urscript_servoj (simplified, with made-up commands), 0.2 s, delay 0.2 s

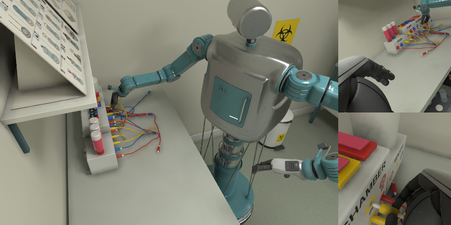R joints 8 40 7 94 7 -88 122, 433 -577 94, 52 -4 -86, -42 -88 -21, 2, tips 18 34 106, 18 57 108, 7 45 63. L joints 85 103 -96 122 133 -53 -48, 292 327 250, -18 -34 -92, -64 75 -15, 96, tips 15 12 123, 21 -106 124, 4 -106 125. Torso joints 373. Base. Camera 923 486 978, -51 -58 -64, -75 66 0
right: servoj([0.1314, 0.7021, 0.1230, 1.6398, 0.1143, -1.5342, 2.1373])
right: rq_move(251)
right: set_thumb([0.018, 0.034, 0.106])
right: set_index([0.018, 0.057, 0.108])
right: set_middle([0.007, 0.045, 0.063])
left: servoj([1.4897, 1.8046, -1.6670, 2.1245, 2.3259, -0.9279, -0.8324])
left: rq_move(0)
left: set_thumb([0.015, 0.012, 0.123])
left: set_index([0.021, -0.106, 0.124])
left: set_middle([0.004, -0.106, 0.125])
set_torso([0.373])
set_base([0.000, 0.000, 0.0000])

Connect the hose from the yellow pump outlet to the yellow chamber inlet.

right: servoj([0.1218, 0.7014, 0.1285, 1.6461, 0.1103, -1.5059, 2.1386])
right: rq_move(254)
right: set_thumb([0.020, 0.047, 0.099])
right: set_index([0.021, 0.044, 0.100])
